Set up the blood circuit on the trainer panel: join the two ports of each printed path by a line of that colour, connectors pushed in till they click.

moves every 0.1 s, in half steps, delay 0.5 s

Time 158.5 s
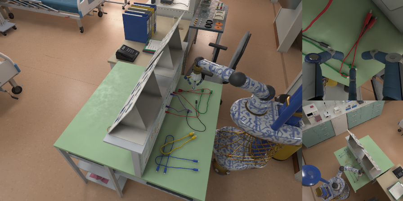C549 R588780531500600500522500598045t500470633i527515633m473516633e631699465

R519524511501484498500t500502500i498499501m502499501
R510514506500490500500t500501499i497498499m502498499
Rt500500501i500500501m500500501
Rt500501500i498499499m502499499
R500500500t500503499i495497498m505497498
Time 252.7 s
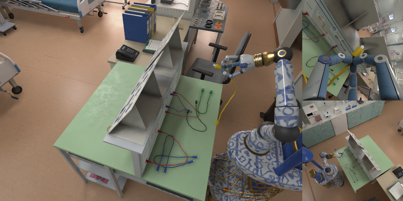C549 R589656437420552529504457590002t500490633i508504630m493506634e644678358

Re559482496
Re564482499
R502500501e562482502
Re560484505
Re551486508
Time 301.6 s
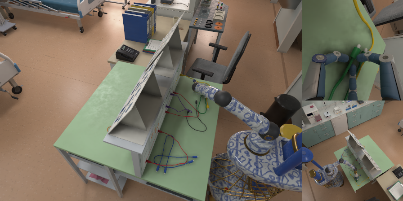C549 R610799533541574553591467477022t500481632i517509633m484510632e604709433

hold
Rt500503500i497499500m503499500
R500504500t500505500i495498500m504498500
Rt500505500m504498500
R502506501t500504500i499500500m504498500
Rt500504500m504497500
R500506500t500504500m505497500
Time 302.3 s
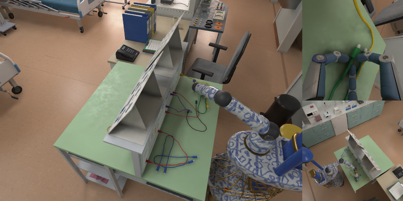C549 R610799533541574553591467477022t500481633i517509633m484509632e604709433

Rt500504500i499500500
Rt500499500m505497500
R502504501t500501498i497498498m503498498
Rt500504497i494496497m505497496
R502498501m505497496
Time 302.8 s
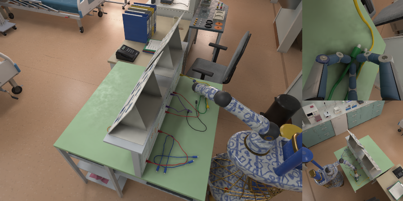C549 R610799533541574553591467477014t500487633i516509633m488507633e604709433

R500492500
R500486500
R500480500i496498498
R502476501t500503498i499500499m504497497
R502474501i500501501m504498498
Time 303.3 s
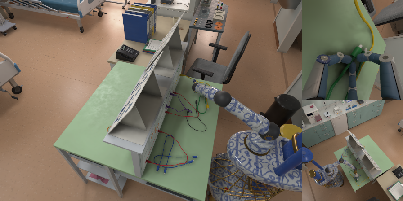C549 R610799533541574553591466477012t500489633i517509633m490505633e604709433

R500484500
hold
hold
hold
R501476498500498500500t500505497i498498498m506496495
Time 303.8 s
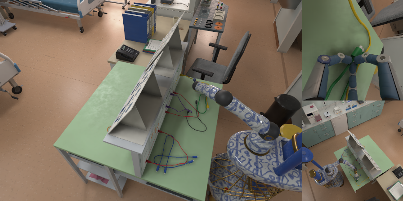C549 R610795533541574553591467477007t500490633i511506630m491506633e605707433

R501452498500494500500t500507496i495497497m509494494
R502438497501490498500
R500434496501486498500i496498498m509494494
R500428496503480499500t500506496
R503422495504474498500m509493494
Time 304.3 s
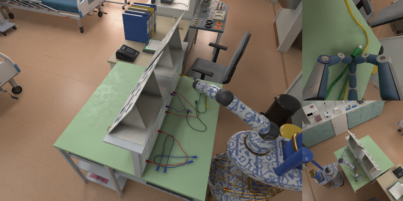C549 R610793533541574553591467477007t500490633i512507631m490506633e606706432

R504422493504468498500
R504422493504466498500t500507496
R504422493505464499500
R503424495505464499500t500507495i498498499m510493493
R503424495505464499500t500509494i496497497m512491491e577444481
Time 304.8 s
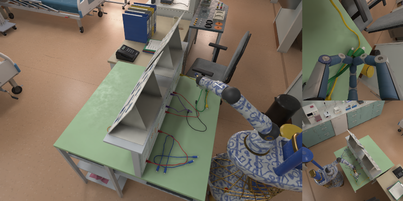C549 R610776532534573559593466488002t500491632i507504628m492506633e612694426

R503424495505466499500t500510493i494496496m514490489e584448485
R504424493505466499500t500501500i503501504m500498500
R504426493505466499500i500500504
R503428495504466500500t500500499
R503428495503466502500i498499502
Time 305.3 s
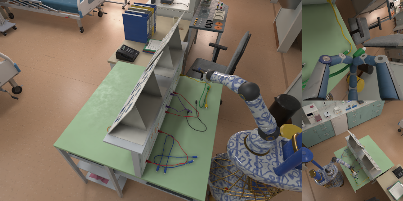C549 R610755531514570570592465517002t500492633i507505628m492506633e627676417

R504428493505466503500i497498501
R504428493506466501500i497498501m502498498
R502428492504468500500t500506496i497498497m507495494
R502428492503468502500i497498497m508495494
R503430490503468502500t500506497i497498497
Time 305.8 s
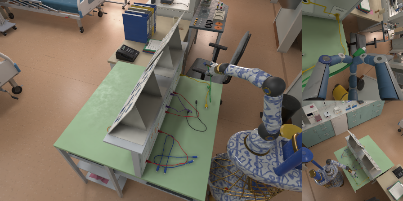C549 R610732529487566574580462547004t500490634i506504631m490507635e656663414

R502432489503470502500t500505497i496497497m506497496
R501446491503476502500t500505497i495497496m506497496
R500474496t500506496i494496495m507496495
Rm508496495
Rt500507495i493495494m508495494
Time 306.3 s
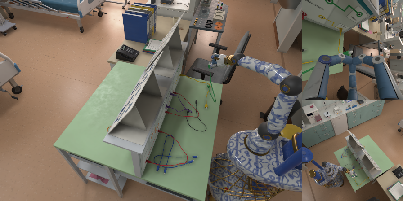C549 R610713527466563570564461566000t500492633i505503632m492504632e668661411

R500504500t500506495
R499518502498504499500t500501497i499498497m503499496
R496536502498510499500t500492500i507503500m494503500
R495552504498514499500t500488501i512506501m490506501
R495566504497516498500i511506502
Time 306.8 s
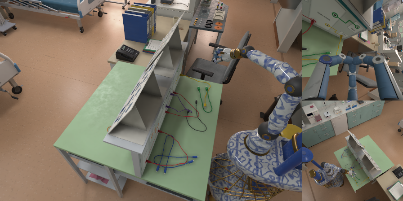C549 R610702525454561565553460575000t500493632i505504632m493504632e671660409

R492580505495520497500
R490592505495522497500i503502501
R490598508495524497500
R490598508495526497500
R491598507494526499500
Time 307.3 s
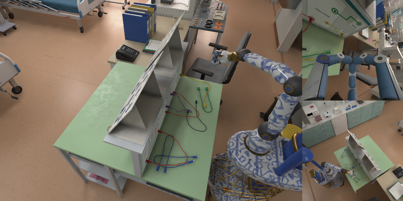C549 R610710526459562567558461572008t500487632i510505631m489506631e670661410

R491598507494524499500
R493598508494524499500
R491598507494524499500
R490598508494524499500
R490598508494526499500
